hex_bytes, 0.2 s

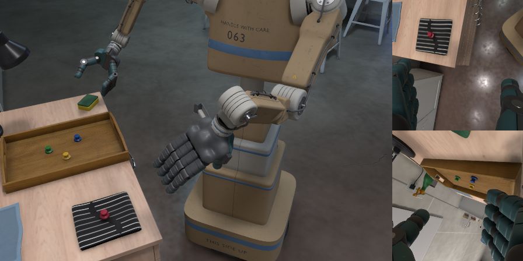R -467 859 1497, -39 39 -83, 88 43 -20, 103, tips 0 -67 180, 43 62 184, 14 62 184, -14 62 184, -43 62 184. L -12 751 806, -41 90 14, 79 28 54, 156, tips 0 97 180, 43 -93 183, 14 -93 183, -14 -93 183, -43 -93 183. Camera 1035, 0 61 80, 100 0 0

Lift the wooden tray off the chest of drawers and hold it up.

86FA097DC73F8326595E080082D80B8007F58018007F58018007F58018007F5801800800800800800800000800800800800800800800800800800800800800800800
